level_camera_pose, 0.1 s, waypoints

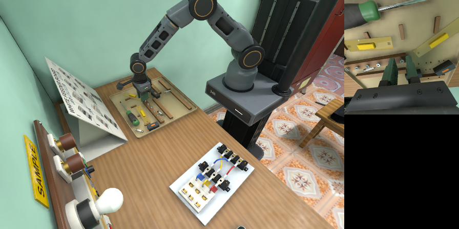R -146 628 733, 0 100 0, -56 0 83, 22. Base. Camera 1484, 0 72 70, 100 0 0
R463657433500600500444500583022 B500500500

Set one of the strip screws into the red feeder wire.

R463660433
